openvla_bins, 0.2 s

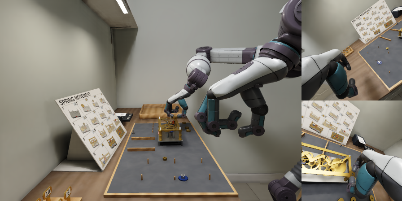R 141 99 1035, 3 99 16, -90 -4 43, 6, tips 24 38 132, 26 77 134, 9 54 89. L 169 79 393, 3 99 16, 99 -1 -12, 19, tips 24 -31 133, 25 -86 135, 8 -54 93. Base. Camera 357, -3 -99 -16

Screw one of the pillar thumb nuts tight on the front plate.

128 128 128 128 128 128 0 128 129 127 128 127 128 128 128 126 128 128 128 128 128 128 40 128 128 128 128 128 128 128 128 128 128 128 128
